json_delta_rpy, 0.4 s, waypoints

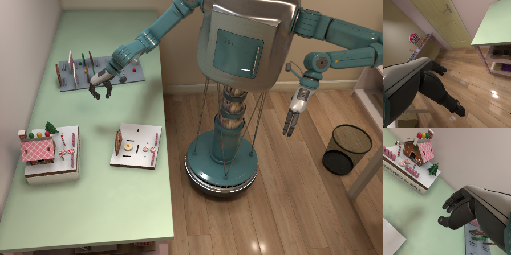R 466 -472 169, 0 1 -100, 45 -89 -1, 22, tips 15 29 124, 21 65 125, 4 66 125. L 412 294 313, 0 0 -100, -100 0 0, 96, tips 15 12 123, 21 -106 124, 4 -106 125. Base. Camera 1337 255 1162, -64 -23 -73, -39 92 6

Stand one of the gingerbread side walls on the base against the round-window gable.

{"right": {"position": {"x": -94.3, "y": -109.7, "z": -21.4}, "rotation": {"roll": 0.0, "pitch": 0.0, "yaw": 5.1}, "thumb": {"thumb_x": 0.1, "thumb_y": 0.5, "thumb_z": 0.1}, "index": {"index_x": 0.0, "index_y": 0.1, "index_z": 0.0}, "middle": {"middle_x": 0.0, "middle_y": 0.1, "middle_z": 0.0}}, "left": {"position": {"x": 0.0, "y": 0.1, "z": 0.0}, "rotation": {"roll": 0.1, "pitch": 0.0, "yaw": 0.0}}, "base": {"forward": 0.1, "left": -0.1, "turn_left": 0.0}}
